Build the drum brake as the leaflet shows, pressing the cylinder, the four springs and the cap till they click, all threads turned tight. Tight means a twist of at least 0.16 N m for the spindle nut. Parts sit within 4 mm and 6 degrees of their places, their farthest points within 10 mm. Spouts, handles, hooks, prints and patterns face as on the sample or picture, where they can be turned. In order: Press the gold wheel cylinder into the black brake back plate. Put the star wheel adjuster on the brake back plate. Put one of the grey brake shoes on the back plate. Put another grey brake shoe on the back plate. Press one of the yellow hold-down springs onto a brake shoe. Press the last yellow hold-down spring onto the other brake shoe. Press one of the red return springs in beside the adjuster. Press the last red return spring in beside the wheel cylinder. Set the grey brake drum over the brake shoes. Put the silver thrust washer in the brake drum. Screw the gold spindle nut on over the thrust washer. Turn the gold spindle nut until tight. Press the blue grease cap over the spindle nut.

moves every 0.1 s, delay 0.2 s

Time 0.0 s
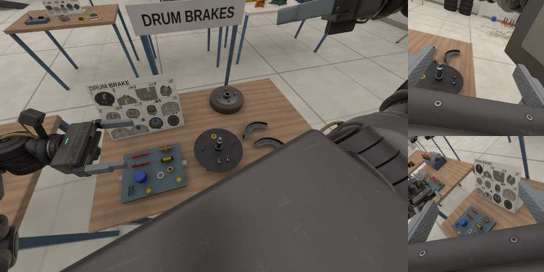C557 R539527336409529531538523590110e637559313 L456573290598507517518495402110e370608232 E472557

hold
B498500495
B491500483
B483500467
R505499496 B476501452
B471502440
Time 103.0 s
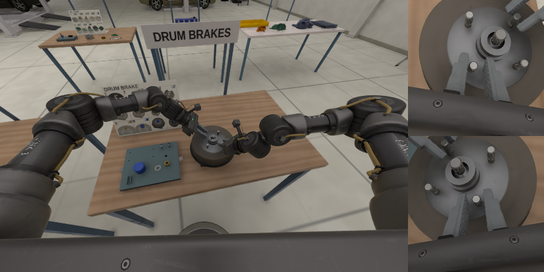C551 R522637346459572557580499559022e613567316 L504636358569572495493500400022e409570323 E499551

hold
R500500500
R500501502
R500501503
hold
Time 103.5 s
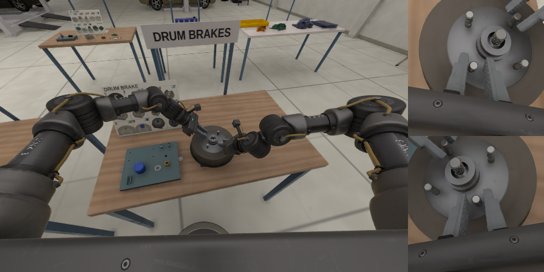C551 R522637346459572556580499560022e613567316 L504636358569573495493500400022e409570323 E499551

hold
hold
R500492499 L500491500
R501484500 L499483499500499500526
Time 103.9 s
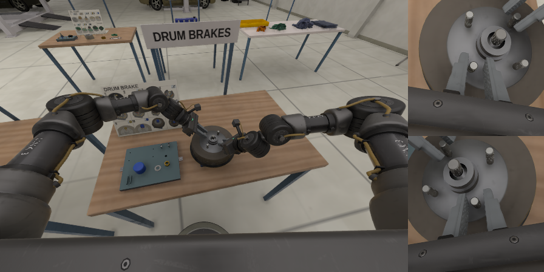C551 R522637347459572556580499560022e613567316 L504637358569573495493500400022e409570323 E499551

R505479502 L494480496500496500500
R511478503 L486483491500493500500
R526482509500501500500e525482486 L475491486500487500500
R541487515500502500500 L466500481500483499500
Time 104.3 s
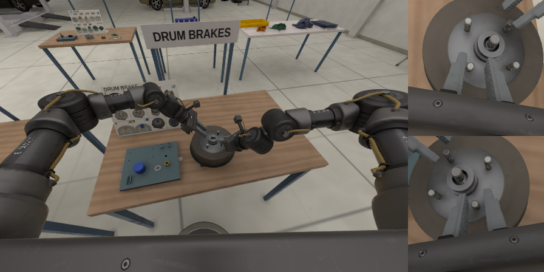C551 R524630347459572556580499560022e615561316 L502630357569573499498500400040e404567321 E499551

R551493518500503500500 L462507478500480499500
R554496519500503500500 L462509477500480500500
R555500519500503500500 L461510477500480500500
R554502520500503500500e533499466 L461511478500480500500
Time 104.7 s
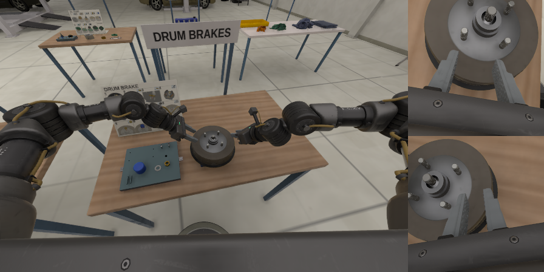C551 R540627353461572557582499557022e627558308 L489631350568572515521500402048e390570314 E499551

R551506519e527500469 L461512478500479499500
R547508518501502500500e521502473 L461513478500480499500
R536510513501502500500 L460514478500480500500
R523511508500502500500 L460515478500480500500
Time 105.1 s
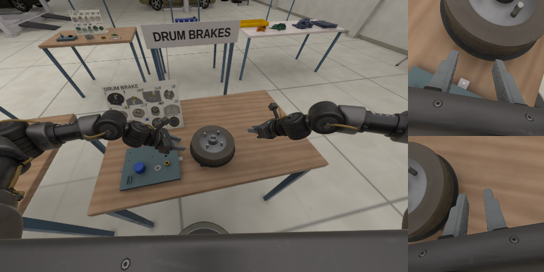C551 R563628362463572559584500554022e642559291 L471636340560572535551500414048e370576298 E499551

R511508503 L461515478500480500500
L460516478500479500500
L461518478500479500500e479510462
L463519479500480500500e482511462
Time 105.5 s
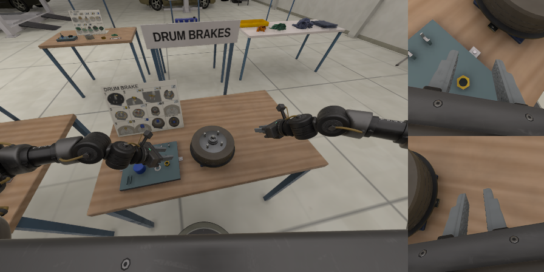C551 R570632364463572559585500553022e644560288 L455642331547572551573500432048e359581283 E499551

L471518484501484500500e487512467
L479516489501488500500e492512475
R500500501 L489510495500493500500e497509486
Le499504495
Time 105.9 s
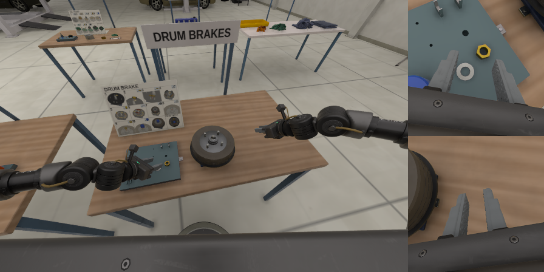C551 R570631364463572560585500553022e644560288 L443649325535571561587500450048e354585270 E499551

hold
hold
hold
L501505503
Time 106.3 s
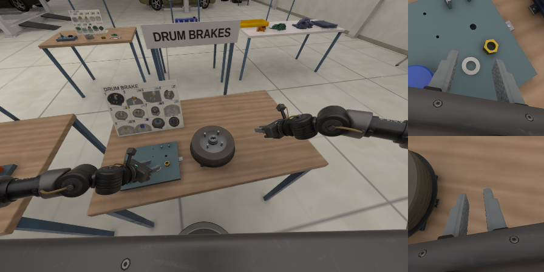C551 R569632364464572559585500553022e644560288 L442650324533572562588500453048e354586268 E499551

L503512506
L503520507
L502523505
L501521502
L501515500
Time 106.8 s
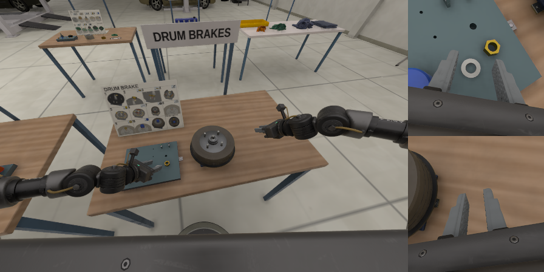C551 R569632364464572559585500553022e644560288 L443656326533572561588500453048e356591269 E499551

L500508500
hold
hold
L500500500500501500460
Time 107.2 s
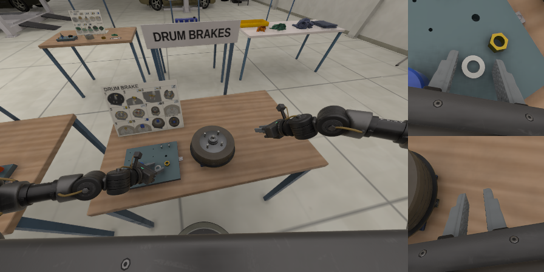C551 R569631364464572559585500553022e644560288 L443661327533572561588500452048e357594268 E499551

L500500500500501500460
L500499500500500500460
L500499500500500500469
hold
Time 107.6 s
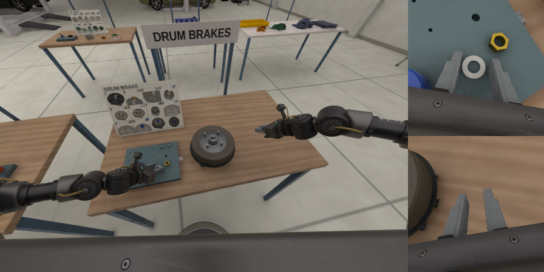C551 R569632364464572559585500553022e644560288 L443662327534572561588500452031e357593268 E499551

hold
hold
L501491500
L503481501
L513470504500502500500
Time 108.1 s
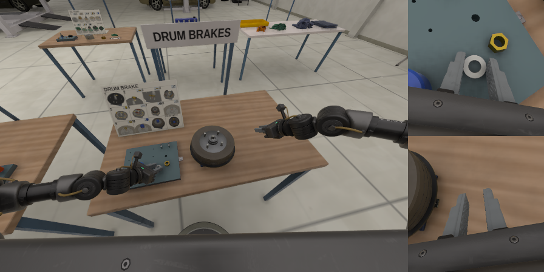C551 R570632364464572559585500553022e644560288 L443660327534572561588500452030e357593268 E499551

L524463509500503500500
L535461513500503500500e522477554
L542464516499503501500
L546469518499504501500
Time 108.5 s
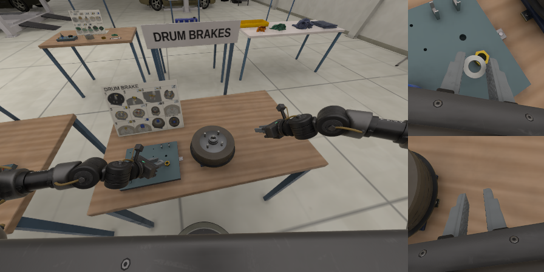C551 R570631364464572560585499553022e644560288 L450649329536571561586500450030e358589275 E499551

L547473519500504501500
L548477519500503501500
L550478519500503500500
L551480519500503500500
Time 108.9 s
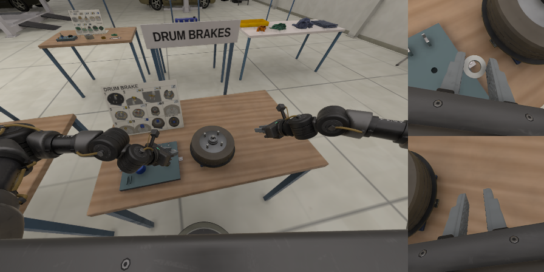C551 R569632364464572559585500553022e644560288 L471635337538571559583500445030e380575307 E499551

L553482519500503500500e557475535
L553484519500503500500
L553486519500503500500
L551488519500503500500
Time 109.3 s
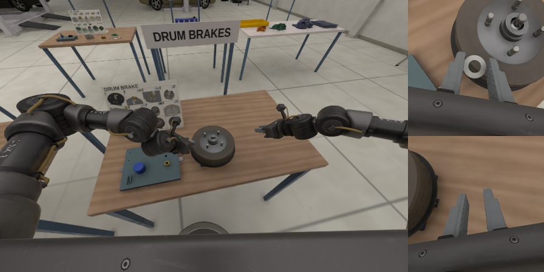C551 R569632364464572559585500553022e644560288 L491628345541572557581501441030e403565321 E499551

L548491518500503500500
L538497514500503499500
L525502509
L511504505
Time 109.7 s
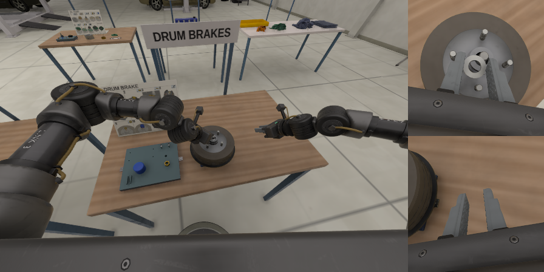C551 R569632364464572560585500553022e644560288 L509625351542572555579501438030e417563325 E499551

hold
hold
L499500499
hold
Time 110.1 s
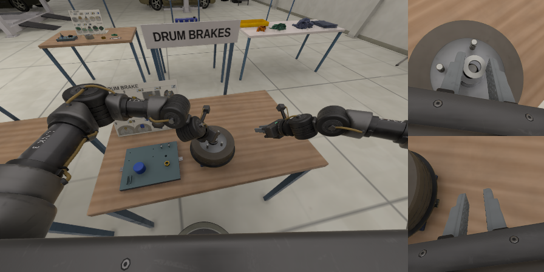C551 R569631364464572559585500553022e644560288 L514626353544571555578500438030e422564326 E499551

L500502500
L500506500
L499509499500501500500
L499510499
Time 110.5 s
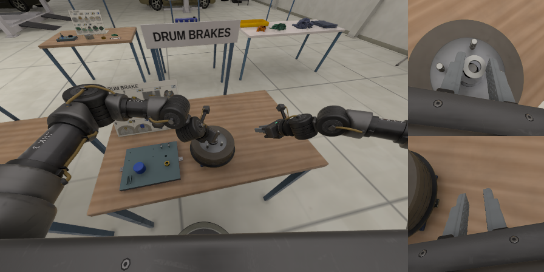C551 R569632364464572559585500553022e644560288 L514627353544571555578500437030e421565326 E499551

L499510500
L500510500
L500511499
L500510499
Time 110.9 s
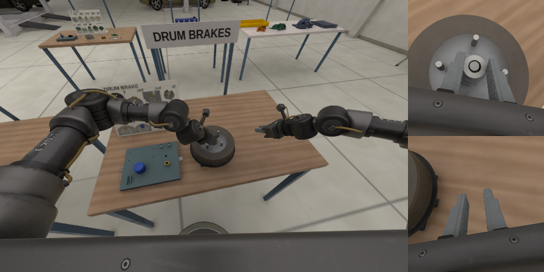C551 R570631364464572559585500553022e644560288 L513630353544571554578500437030e421568325 E499551

L500507499
hold
hold
hold
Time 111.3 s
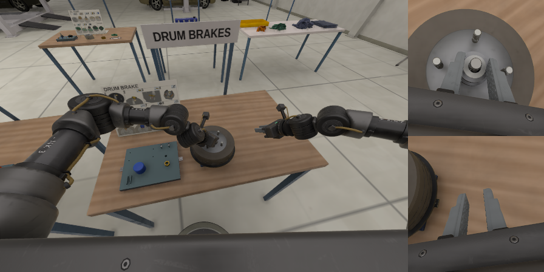C551 R569632364464572559585500553022e644560288 L513634353544571554578500437030e420571325 E499551

L500500499500500501514
hold
L500500499500500500500
hold
hold
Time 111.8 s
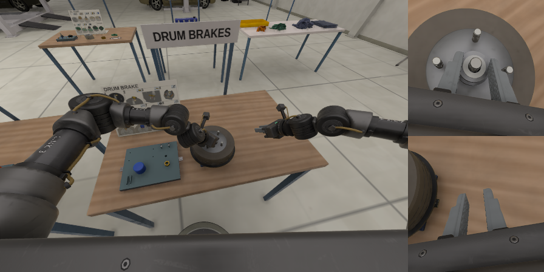C551 R569632364464572559585500553022e644560288 L513634353544572554578501437041e421571325 E499551

hold
L500493500
L499485500499501500496
L493481496497505503500
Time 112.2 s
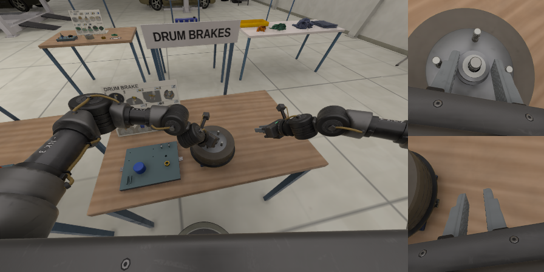C551 R569632364464572559585500553022e644560288 L513634353544571554578500437044e421571325 E499551

L484483492494510506500e485471502
L474490489492514507500
L468499487492515508500
L466506486492516509500
